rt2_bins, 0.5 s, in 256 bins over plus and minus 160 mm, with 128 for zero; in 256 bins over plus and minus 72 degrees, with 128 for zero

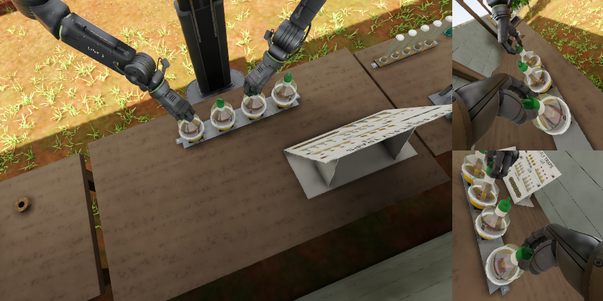R 502 -233 154, -1 -1 -100, 82 57 -2, 19, tips 11 23 104, 20 55 105, 4 54 105, -8 34 48, -18 34 44. L 505 15 156, 0 1 -100, -19 98 1, 20, tips 13 -23 104, 21 -55 105, 5 -55 105, -8 -34 48, -18 -34 43. Base. Camera 957 -201 841, -38 6 -92, 35 93 -8

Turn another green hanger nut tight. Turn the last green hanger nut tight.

0 129 127 128 128 127 38 241 129 129 128 128 128 128 128 128 128 128 129 127 128 128 128 127 128 128 128 128 55 240 128 128 128 128 128 128 128 129 128 128 127 127 128 127 127 128 128 128
